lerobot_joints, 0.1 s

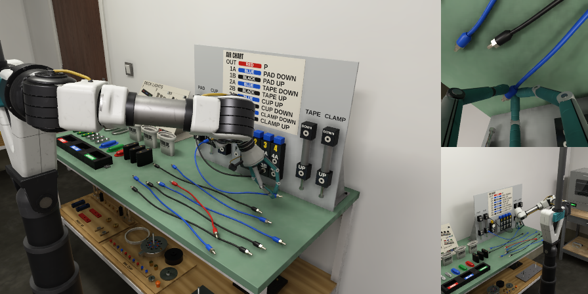R joints 84 45 -113 97 52 -74 36, 669 -355 52, 31 -38 -87, 86 50 9, 8, tips 0 -16 199, 5 6 198, -5 5 198. Torso joints 494. Base. Camera -223 -933 668, 67 63 -38, 69 -72 1
{"j1.pos": 84.2, "j2.pos": 45.4, "j3.pos": -113.2, "j4.pos": 96.7, "j5.pos": 52.1, "j6.pos": -74.0, "j7.pos": 36.4, "grip.pos": 5, "thumb_x.pos": 0.0, "thumb_y.pos": -16.0, "thumb_z.pos": 199.3, "index_x.pos": 5.3, "index_y.pos": 6.1, "index_z.pos": 197.6, "middle_x.pos": -5.3, "middle_y.pos": 4.6, "middle_z.pos": 197.9, "t1.pos": 494.4, "forward.pos": 0.0, "left.pos": 0.0, "turn_left.pos": 0.0}

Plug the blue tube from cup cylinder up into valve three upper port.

{"j1.pos": 86.1, "j2.pos": 47.5, "j3.pos": -113.2, "j4.pos": 99.9, "j5.pos": 51.9, "j6.pos": -73.7, "j7.pos": 31.8, "grip.pos": 3, "thumb_x.pos": 0.0, "thumb_y.pos": 5.0, "thumb_z.pos": 192.1, "index_x.pos": -1.7, "index_y.pos": -10.9, "index_z.pos": 191.6, "middle_x.pos": 0.7, "middle_y.pos": -12.4, "middle_z.pos": 192.9, "t1.pos": 494.4, "forward.pos": 0.0, "left.pos": -0.1, "turn_left.pos": 0.0}
